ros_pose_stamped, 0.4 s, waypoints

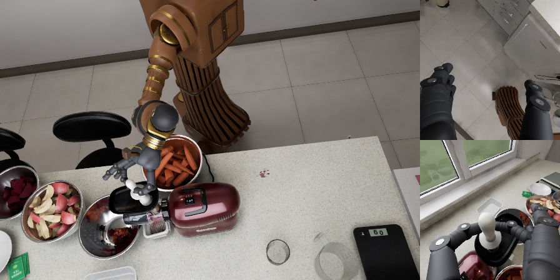R 470 -778 397, 7 -86 -50, -100 -9 0, 15, tips 0 -20 129, 23 79 145, 0 13 130, -23 78 145. L 418 372 324, 43 -6 -90, -4 -100 5, 126, tips 0 76 145, 23 -74 147, 0 -74 147, -23 -74 147. Camera 915 -784 1200, -40 29 -87, 74 66 -12
right_pose: {position: {x: 0.4700, y: -0.7780, z: 0.3972}, orientation: {x: 0.640, y: -0.584, z: 0.367, w: 0.338}}
right_gripper: {position: 0.0150}
right_thumb: {thumb_x: 0.0000, thumb_y: -0.0197, thumb_z: 0.1289}
right_index: {index_x: 0.0230, index_y: 0.0791, index_z: 0.1450}
right_middle: {middle_x: 0.0000, middle_y: 0.0130, middle_z: 0.1304}
right_ring: {ring_x: -0.0230, ring_y: 0.0779, ring_z: 0.1446}
left_pose: {position: {x: 0.4178, y: 0.3724, z: 0.3240}, orientation: {x: 0.975, y: -0.016, z: 0.221, w: 0.029}}
left_gripper: {position: 0.1261}
left_thumb: {thumb_x: 0.0000, thumb_y: 0.0757, thumb_z: 0.1449}
left_index: {index_x: 0.0230, index_y: -0.0741, index_z: 0.1465}
left_middle: {middle_x: 0.0000, middle_y: -0.0741, middle_z: 0.1465}
left_ring: {ring_x: -0.0230, ring_y: -0.0741, ring_z: 0.1465}

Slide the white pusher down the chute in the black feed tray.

right_pose: {position: {x: 0.4696, y: -0.7773, z: 0.3866}, orientation: {x: 0.640, y: -0.584, z: 0.367, w: 0.338}}
right_gripper: {position: 0.0000}
right_thumb: {thumb_x: 0.0000, thumb_y: -0.0153, thumb_z: 0.1271}
right_index: {index_x: 0.0230, index_y: 0.0790, index_z: 0.1450}
right_middle: {middle_x: 0.0000, middle_y: 0.0064, middle_z: 0.1273}
right_ring: {ring_x: -0.0230, ring_y: 0.0780, ring_z: 0.1446}
left_pose: {position: {x: 0.4180, y: 0.3725, z: 0.3239}, orientation: {x: 0.975, y: -0.016, z: 0.221, w: 0.029}}
